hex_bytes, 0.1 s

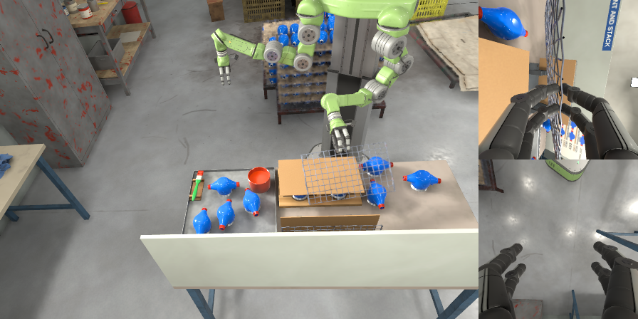R -215 1111 1737, 0 100 0, 1 0 -100, 111, tips 19 -64 146, 18 64 147, -18 64 147, -18 -64 147. L 339 1117 1050, 9 40 -91, 5 -92 -40, 0, tips 19 9 146, 18 -6 145, -18 -5 146, -18 10 146. Base. Camera 1396, -9 73 68, 99 12 0

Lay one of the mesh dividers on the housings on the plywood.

8008008008008008001C28008008008008008008008008008008008007857337677177D7813FFF800800800800800800800800800800800800800800800
